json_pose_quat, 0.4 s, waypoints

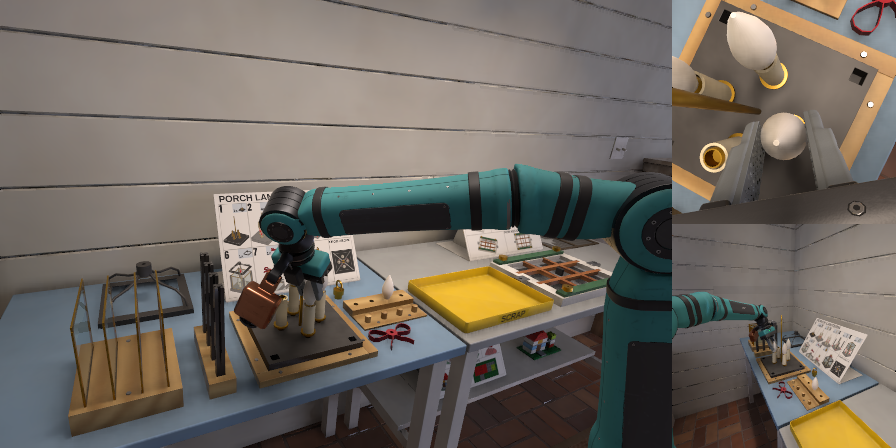R 659 237 145, 16 -43 -89, -93 -38 1, 31. Base. Camera 78 728 555, 69 -65 -31, -67 -74 7
{"arm": {"position": [0.659, 0.237, 0.145], "rotation": [0.136, 0.807, -0.541, 0.193], "gripper": 0.031}, "base": [0.000, 0.000, 0.000]}

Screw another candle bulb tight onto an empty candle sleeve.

{"arm": {"position": [0.659, 0.238, 0.145], "rotation": [0.134, 0.807, -0.542, 0.193], "gripper": 0.045}}
